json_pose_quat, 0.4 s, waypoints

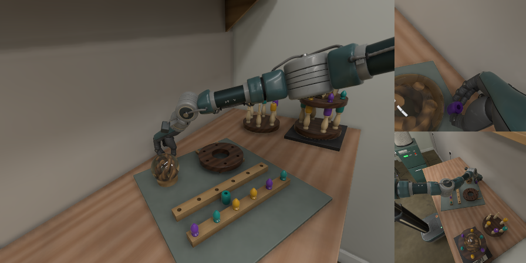R 764 -83 41, -1 0 -100, 99 17 0, 20, tips 15 26 125, 24 61 126, 6 62 126, -10 41 66, -22 40 59. Base. Camera 300 300 421, 57 -70 -44, -80 -60 -9
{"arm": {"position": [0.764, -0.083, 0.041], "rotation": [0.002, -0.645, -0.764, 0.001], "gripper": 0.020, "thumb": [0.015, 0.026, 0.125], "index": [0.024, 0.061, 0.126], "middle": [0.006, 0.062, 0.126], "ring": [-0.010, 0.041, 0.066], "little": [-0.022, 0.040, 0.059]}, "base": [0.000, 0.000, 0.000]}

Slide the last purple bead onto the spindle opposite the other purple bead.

{"arm": {"position": [0.763, -0.084, 0.048], "gripper": 0.004, "thumb": [0.016, 0.039, 0.122], "index": [0.023, 0.054, 0.124], "middle": [0.006, 0.059, 0.124], "ring": [-0.010, 0.040, 0.061], "little": [-0.021, 0.040, 0.056]}}
